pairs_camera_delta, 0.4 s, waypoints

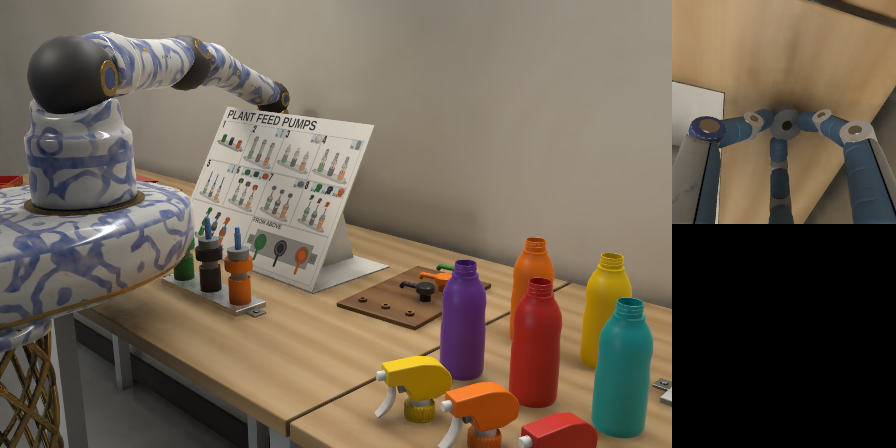R -140 -31 1652, -1 96 27, 88 -12 46, 24, tips 0 -19 145, 15 14 146, -19 5 144. Base. Camera 435, -1 -96 -27

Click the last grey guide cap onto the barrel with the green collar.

position x=+0 y=+0 z=+0 grip=+2 thumb thumb_x=+0 thumb_y=-1 thumb_z=+0 index index_x=+1 index_y=+1 index_z=+0 middle middle_x=-1 middle_y=+0 middle_z=+0 | base forward=+0 left=+0 turn_left=+0.0
